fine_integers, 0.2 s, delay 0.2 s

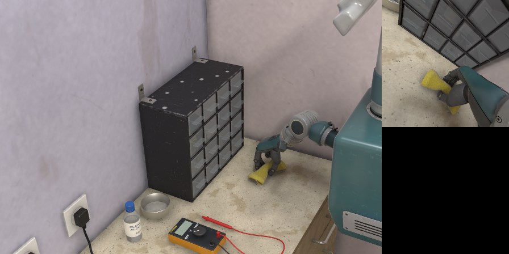R 457 -433 17, 0 -1 -100, 100 -8 0, 19, tips 21 35 125, 24 74 128, 4 64 125, -9 38 58, -21 38 55. Camera -87 821 1025, 47 -71 -53, -85 -52 -5
45715,-43292,1653,23093,21209,-14,1878,2084,3509,12451,2409,7414,12796,354,6361,12539,-943,3820,5821,-2074,3775,5486

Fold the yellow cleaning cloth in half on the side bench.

45596,-43240,4727,23098,21315,-115,1647,2096,3501,12451,2290,6955,12781,352,6329,12535,-955,3815,5827,-2026,3791,5485
